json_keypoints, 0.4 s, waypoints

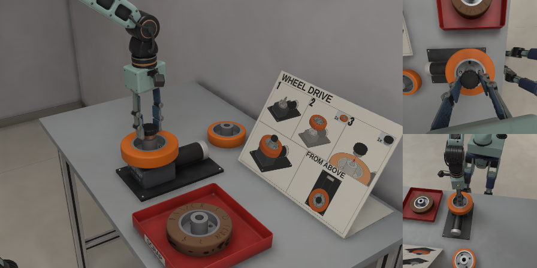R 560 -19 169, 0 0 -100, -93 -38 0, 48. Base. Camera 236 -1091 779, 36 79 -49, 91 -41 0
{"arm": {"points": [559.4, -18.3, 289.2, 591.2, -5.9, 169.3, 528.5, -31.5, 169.1]}, "base": [0.0, 0.0, 0.000]}

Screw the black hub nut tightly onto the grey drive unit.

{"arm": {"points": [558.0, -18.7, 289.7, 585.1, -32.5, 170.0, 533.6, -5.9, 169.3]}, "base": [-0.6, 0.2, 0.000]}
